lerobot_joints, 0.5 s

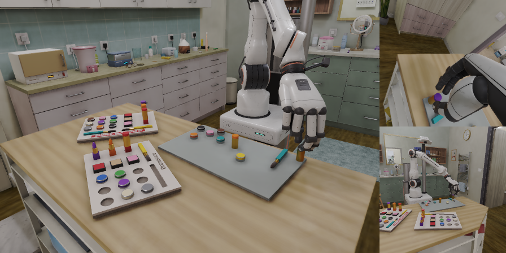R joints -41 -8 129 -6 25 -8, 417 343 75, 0 -1 -100, 75 67 -1, 26, tips 21 42 177, 33 90 178, 9 90 178, -14 58 94, -30 56 84. Torso joints 423. Base. Camera 1120 524 421, -69 -60 -40, -65 76 -3
{"j1.pos": -41.2, "j2.pos": -7.6, "j3.pos": 129.1, "j4.pos": -5.6, "j5.pos": 25.3, "j6.pos": -7.7, "grip.pos": 19, "thumb_x.pos": 20.8, "thumb_y.pos": 42.3, "thumb_z.pos": 176.7, "index_x.pos": 33.5, "index_y.pos": 90.0, "index_z.pos": 178.3, "middle_x.pos": 8.9, "middle_y.pos": 90.2, "middle_z.pos": 177.6, "ring_x.pos": -14.0, "ring_y.pos": 57.5, "ring_z.pos": 93.6, "little_x.pos": -30.3, "little_y.pos": 55.6, "little_z.pos": 84.4, "t1.pos": 422.6, "forward.pos": 0.0, "left.pos": 0.0, "turn_left.pos": 0.0}

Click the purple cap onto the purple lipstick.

{"j1.pos": -41.3, "j2.pos": -5.3, "j3.pos": 131.2, "j4.pos": -4.2, "j5.pos": 20.0, "j6.pos": -6.2, "grip.pos": 0, "thumb_x.pos": 21.4, "thumb_y.pos": 51.2, "thumb_z.pos": 176.8, "index_x.pos": 33.5, "index_y.pos": 80.5, "index_z.pos": 178.4, "middle_x.pos": 8.9, "middle_y.pos": 82.3, "middle_z.pos": 177.8, "ring_x.pos": -14.1, "ring_y.pos": 57.6, "ring_z.pos": 93.1, "little_x.pos": -30.0, "little_y.pos": 55.6, "little_z.pos": 84.4, "t1.pos": 422.7, "forward.pos": 0.0, "left.pos": 0.0, "turn_left.pos": 0.0}
